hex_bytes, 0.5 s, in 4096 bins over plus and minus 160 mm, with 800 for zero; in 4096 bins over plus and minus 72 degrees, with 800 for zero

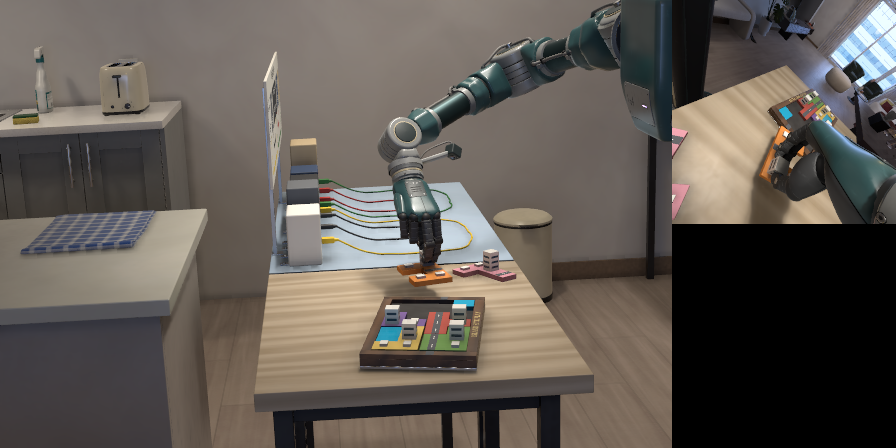R 141 528 1906, 0 100 1, 22 1 -98, 18, tips 15 29 124, 24 61 126, 7 61 125, -10 42 56, -22 41 51. Base. Camera 604, -1 24 97, 100 5 0

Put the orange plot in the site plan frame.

687B587C08037F84F2F7F8008008008008008008008008007F48097F9800800800800800800
